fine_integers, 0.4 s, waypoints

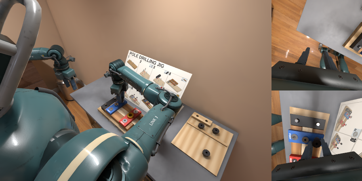R 457 21 91, 0 1 -100, 99 13 0, 28. L 364 305 143, -1 0 -100, 1 -100 0, 47. Base. Camera 35 -318 618, 65 37 -66, 48 -88 -2
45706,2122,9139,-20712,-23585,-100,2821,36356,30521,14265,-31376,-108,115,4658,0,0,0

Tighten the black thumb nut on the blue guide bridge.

45761,2167,9257,-22785,-21568,-71,0,36362,30536,14249,-31377,-109,117,4658,1,-10,-1
